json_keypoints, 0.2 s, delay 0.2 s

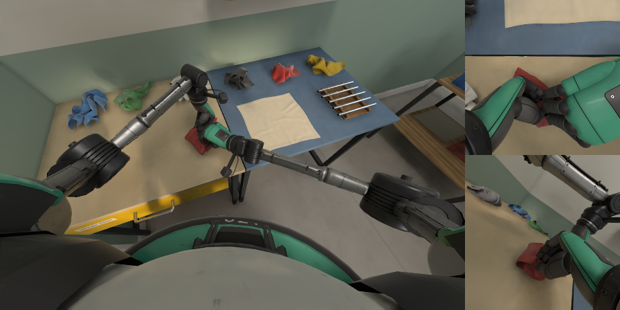R 428 147 815, 29 52 -80, 40 70 59, 6, tips 15 36 124, 21 57 126, 4 57 125, -12 57 122, -28 59 109. L 464 166 814, -58 29 -76, -68 34 65, 11, tips 15 -35 124, 21 -61 126, 4 -60 125, -12 -58 122, -28 -59 110. Base. Head 5 57. Camera 104 6 1321, 47 5 -88, 9 -100 -1
{"right": {"points": [393.6, 84.9, 911.9, 422.9, 138.3, 807.7, 433.3, 156.2, 823.0], "thumb": [15.2, 36.1, 123.8], "index": [21.3, 57.1, 125.8], "middle": [4.3, 56.6, 125.4], "ring": [-12.5, 57.4, 121.8], "little": [-27.6, 59.1, 109.2]}, "left": {"points": [534.3, 131.1, 904.6, 453.8, 171.3, 823.7, 474.8, 160.9, 803.5], "thumb": [15.4, -34.7, 124.2], "index": [20.9, -61.3, 126.4], "middle": [3.7, -59.8, 125.5], "ring": [-12.3, -57.7, 121.5], "little": [-27.5, -58.8, 109.6]}, "base": [0.0, 0.0, 0.000], "head": [0.089, 0.993]}

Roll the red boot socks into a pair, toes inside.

{"right": {"points": [394.0, 85.2, 910.9, 423.2, 138.7, 806.7, 433.4, 156.2, 821.6], "thumb": [15.2, 37.1, 124.8], "index": [21.3, 57.2, 125.8], "middle": [4.5, 57.3, 126.0], "ring": [-12.5, 57.8, 121.4]}, "left": {"points": [529.5, 134.9, 911.8, 450.3, 173.9, 827.3, 484.5, 156.8, 800.3], "thumb": [14.8, -22.7, 124.7], "index": [21.2, -69.7, 124.8], "middle": [3.7, -68.2, 125.5], "ring": [-12.3, -68.6, 121.5], "little": [-27.2, -71.4, 109.0]}, "base": [0.0, -0.1, 0.000], "head": [0.086, 0.993]}
